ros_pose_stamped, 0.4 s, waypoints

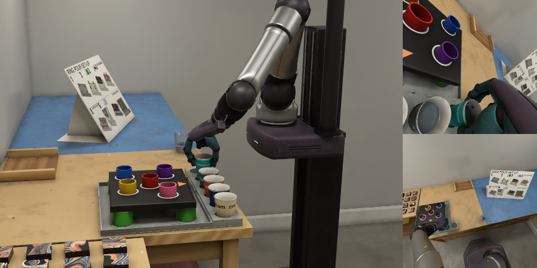R 377 308 912, -13 -24 -96, 86 -51 1, 40, tips 15 18 124, 23 73 125, 6 73 125, -10 41 57, -22 41 52. Base. Camera 686 1822 1399, -19 -95 -25, -98 19 1
pose: {position: {x: 0.3771, y: 0.3082, z: 0.9122}, orientation: {x: 0.860, y: 0.492, z: -0.116, w: 0.071}}
gripper: {position: 0.0401}
thumb: {thumb_x: 0.0151, thumb_y: 0.0179, thumb_z: 0.1243}
index: {index_x: 0.0233, index_y: 0.0731, index_z: 0.1252}
middle: {middle_x: 0.0061, middle_y: 0.0728, middle_z: 0.1251}
ring: {ring_x: -0.0103, ring_y: 0.0415, ring_z: 0.0574}
little: {little_x: -0.0217, little_y: 0.0413, little_z: 0.0521}
base: {forward: 0.0000, left: 0.0000, turn_left: 0.000}

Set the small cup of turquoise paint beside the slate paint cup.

pose: {position: {x: 0.3776, y: 0.3076, z: 0.8924}, orientation: {x: 0.860, y: 0.492, z: -0.117, w: 0.072}}
gripper: {position: 0.0254}
thumb: {thumb_x: 0.0159, thumb_y: 0.0239, thumb_z: 0.1238}
index: {index_x: 0.0229, index_y: 0.0694, index_z: 0.1247}
middle: {middle_x: 0.0061, middle_y: 0.0708, middle_z: 0.1245}
ring: {ring_x: -0.0105, ring_y: 0.0416, ring_z: 0.0573}
little: {little_x: -0.0211, little_y: 0.0405, little_z: 0.0525}
base: {forward: -0.0001, left: -0.0002, turn_left: 0.000}
